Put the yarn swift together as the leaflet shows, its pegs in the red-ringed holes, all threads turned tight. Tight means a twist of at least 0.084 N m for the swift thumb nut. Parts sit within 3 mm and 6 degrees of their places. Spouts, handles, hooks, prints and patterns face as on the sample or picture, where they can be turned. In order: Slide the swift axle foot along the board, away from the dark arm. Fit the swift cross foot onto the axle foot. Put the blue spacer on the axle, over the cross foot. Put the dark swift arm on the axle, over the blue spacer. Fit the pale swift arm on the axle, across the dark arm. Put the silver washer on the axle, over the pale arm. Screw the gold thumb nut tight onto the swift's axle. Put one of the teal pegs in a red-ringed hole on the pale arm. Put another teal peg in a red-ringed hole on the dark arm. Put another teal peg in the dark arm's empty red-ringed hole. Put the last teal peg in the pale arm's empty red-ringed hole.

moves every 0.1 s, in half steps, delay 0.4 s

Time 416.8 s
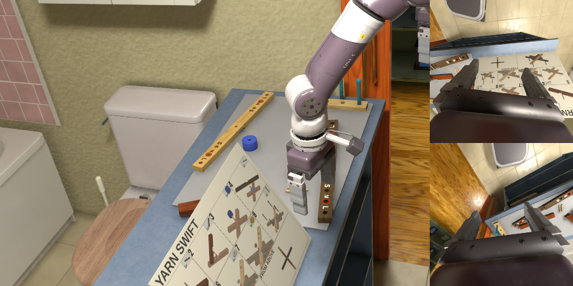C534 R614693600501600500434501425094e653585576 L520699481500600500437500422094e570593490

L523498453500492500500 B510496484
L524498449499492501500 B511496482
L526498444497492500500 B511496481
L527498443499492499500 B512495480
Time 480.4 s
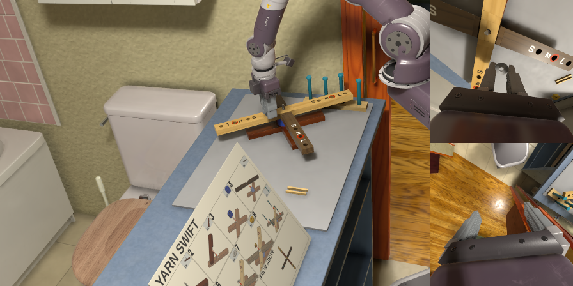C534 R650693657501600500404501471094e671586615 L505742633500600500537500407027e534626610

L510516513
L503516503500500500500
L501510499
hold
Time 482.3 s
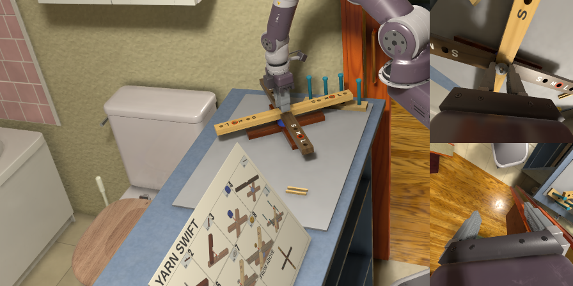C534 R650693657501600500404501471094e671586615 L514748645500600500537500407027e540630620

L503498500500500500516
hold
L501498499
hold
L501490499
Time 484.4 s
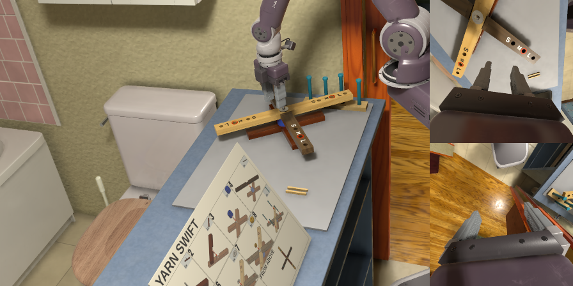C534 R650693657501600500404501471094e671586615 L508725614500600501559500419043e541608598

L480500397497476500500
L481500396497476500500
L480498397499474501500
L480502400499474501500
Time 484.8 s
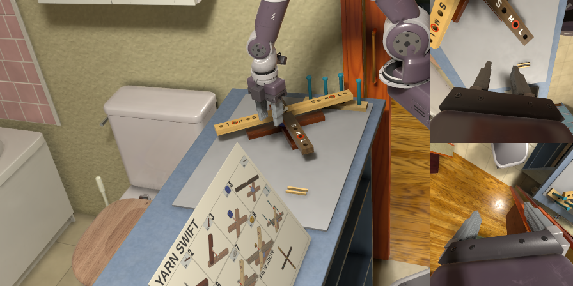C534 R650693657501600500404501471094e671586615 L503725592500600501573500431046e537607586

L483508406497476500500
L484520418497480500500
L489536437499484501500
L492554456499490501500
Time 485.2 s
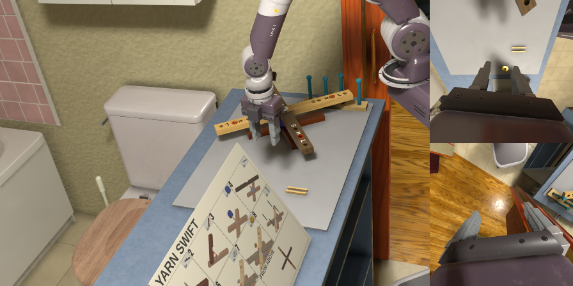C534 R650693657501600500404501471094e671586615 L499725570500600501584500447046e535607572

L497570475
L500580486
L500584494
L501578499
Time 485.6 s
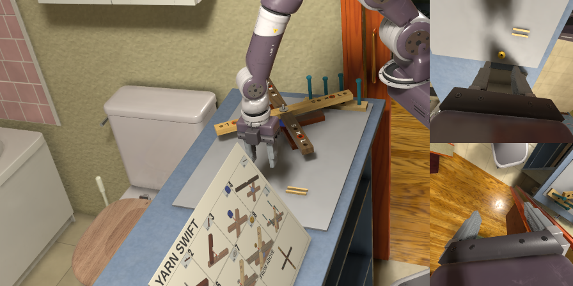C534 R650693657501600500404501471094e671586615 L495731554500600501591500459046e531612562

L501566501499500501500
L501548501
L503530500
L503516500
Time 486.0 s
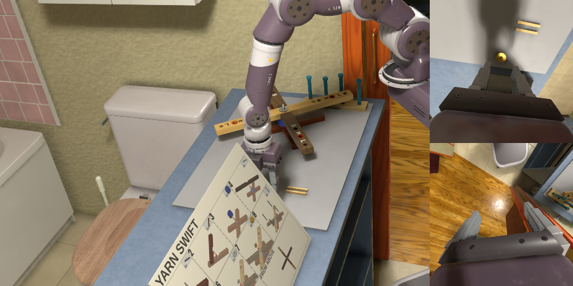C534 R650693657501600500404501471094e671586615 L495748551501600500591500460046e523626558

hold
hold
hold
hold
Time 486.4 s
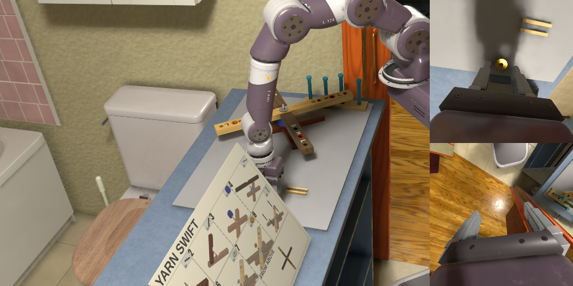C534 R650693657501600500404501471094e671586615 L495758551500600500591500460046e520635557

hold
L501498501
hold
L501498501
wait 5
L503506500
L503514500
L500520500
L500524500
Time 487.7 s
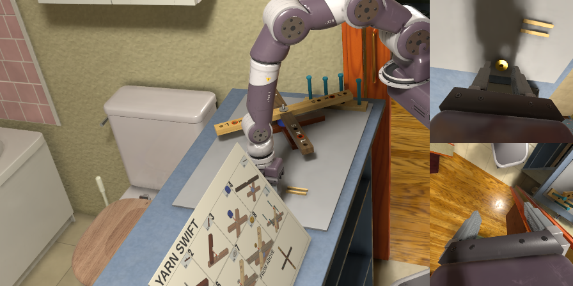C534 R650693657501600500404501471094e671586615 L495758552500600500591500460046e519636557

L501518501
L503510500
L503504500
L503500500
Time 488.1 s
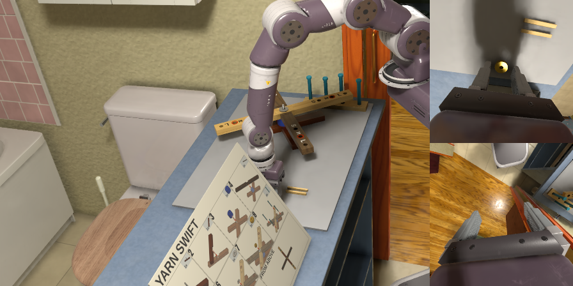C534 R650693657501600500404501471094e671586615 L495761552500600500591500460046e518639557

hold
L500498500500500500488
hold
L503498500
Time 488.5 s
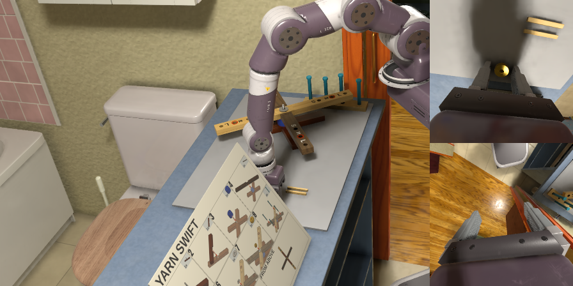C534 R650693657501600500404501471094e671586615 L495765552500600500591500460046e518641557

hold
hold
L501498501500500500466
hold
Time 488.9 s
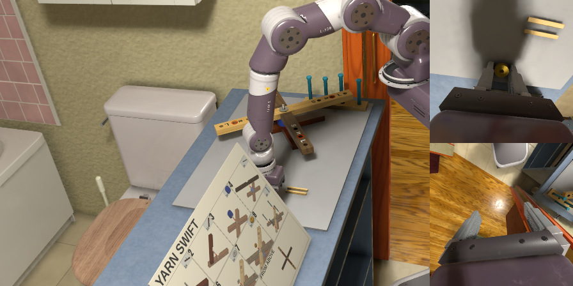C534 R650693657501600500404501471094e671586615 L495765552500600500591500460034e518641557

hold
L501498499
hold
hold
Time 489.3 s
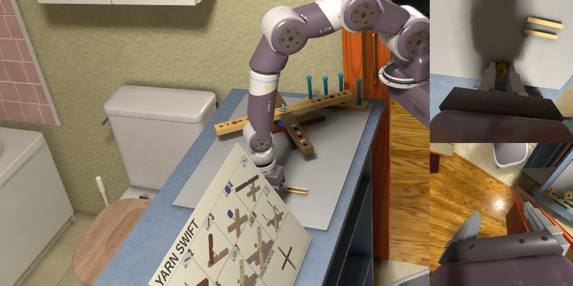C534 R650693657501600500404501471094e671586615 L495765552500600500591500460027e518641557

hold
L501486501
L503472506
L506462520500502500500
L512460539500506500500
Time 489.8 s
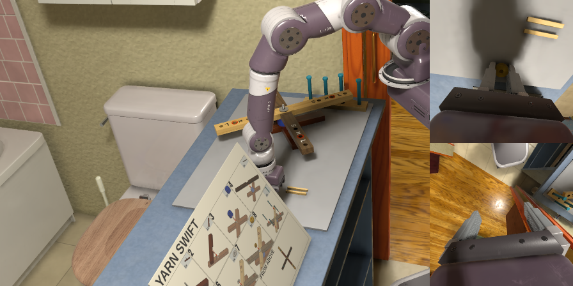C534 R650693657501600500404501471094e671586615 L495765551500600500591500460027e518641557

L517464566500508500500
L522472587501512499500
L525478599501514499500
L523478603501514499500
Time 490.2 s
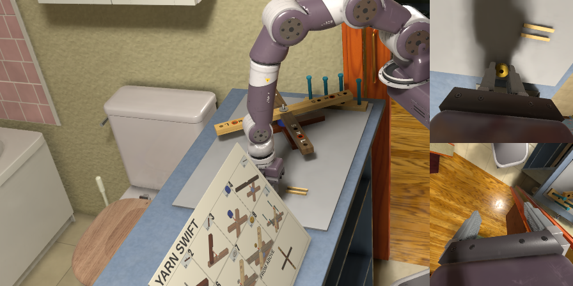C534 R650693657501600500404501471094e671586615 L495759554500600500591500458027e519637559

L523476603501514499500
L525476604503514500500
L526476603503514500500
L525476604500514500500
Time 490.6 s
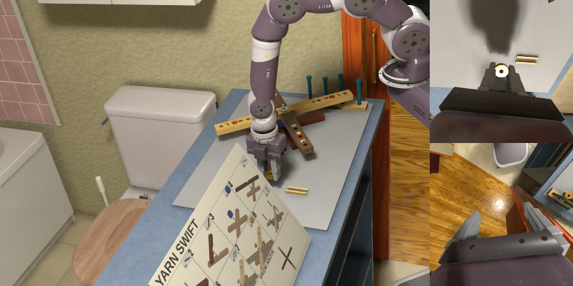C534 R650693657501600500404501471094e671586615 L499753574500600499587500450027e521630572

L523474603500514500500
L523476603503514500500
L525476604503512500500
L526476603501514499500
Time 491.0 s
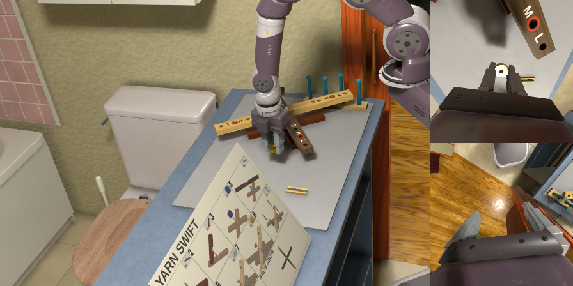C534 R650693657501600500404501471094e671586615 L504748596500600499581500441027e526625588

L525474601501514499500
L525476599501512499500
L522480587503512500500
L517484572503510500500
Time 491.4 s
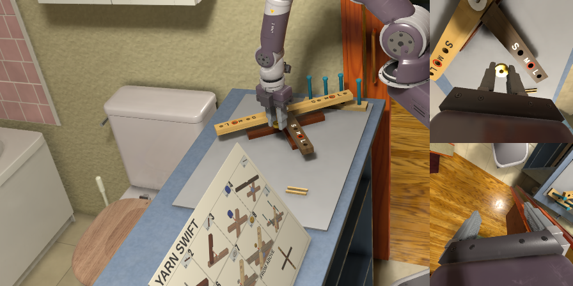C534 R650693657501600500404501471094e671586615 L509743619500600499575500433027e533622603

L512494551501506499500
L508508530501504499500
L503516514
L501516504
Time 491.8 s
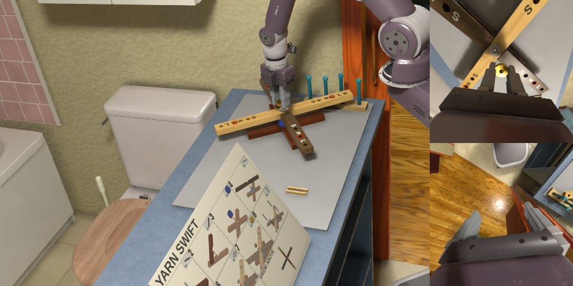C534 R650693657501600500404501471094e671586615 L513739639500600499568500427027e540621614

hold
L501500499
hold
hold
